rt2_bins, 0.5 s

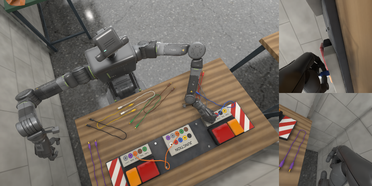R 421 -469 1041, 0 1 -100, 92 -39 0, 15, tips 17 26 106, 17 68 108, 6 43 74, -10 40 67, -22 39 60. L 648 481 884, 46 82 -34, -89 42 -17, 0, tips 13 -36 105, 19 -57 108, 6 -45 62, -10 -43 56, -22 -42 51. Base. Camera 553 -8 1781, -30 10 -95, 41 91 -4

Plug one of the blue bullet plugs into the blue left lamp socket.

0 129 128 128 128 128 128 216 128 128 128 128 128 128 128 128 128 128 128 128 128 128 128 129 128 135 143 140 128 254 127 129 128 128 127 130 128 128 128 128 128 128 128 128 128 128 128 128
